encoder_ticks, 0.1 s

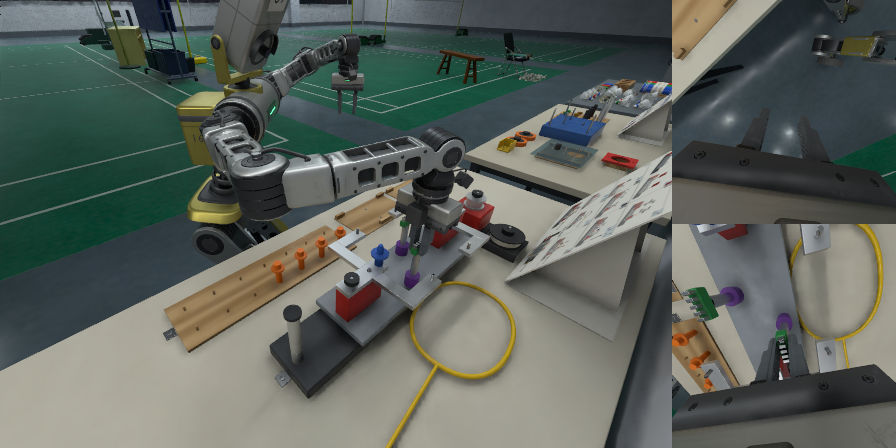R joints 100 65 -94 86 -86 95 -23, 468 -400 159, 0 1 -100, 69 -73 0, 13. L joints 112 68 -86 123 -69 106 -37, 330 270 244, 0 1 -100, -100 9 0, 40. Torso joints 342. Base. Camera 300 -882 559, 0 81 -58, 100 1 1
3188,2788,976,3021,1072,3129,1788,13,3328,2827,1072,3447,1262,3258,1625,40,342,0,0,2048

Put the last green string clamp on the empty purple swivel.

3182,2789,975,3023,1070,3122,1788,0,3328,2827,1072,3447,1262,3258,1625,40,342,0,0,2048
